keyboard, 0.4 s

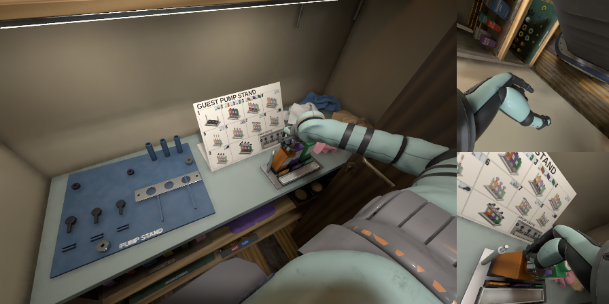R 225 505 496, -1 100 0, -2 0 100, 0, tips 11 38 101, 20 37 104, 5 46 103. L -288 871 -236, 5 85 -53, 41 -50 -76, 39, tips 13 -4 104, 12 -75 105, 6 -36 62. Base. Head -31 46. Camera 1483, 1 74 67, 100 -2 0

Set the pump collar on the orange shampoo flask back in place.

R> d1 q1 z49 thumb -1 -27 3 index 1 30 1 middle 0 21 2
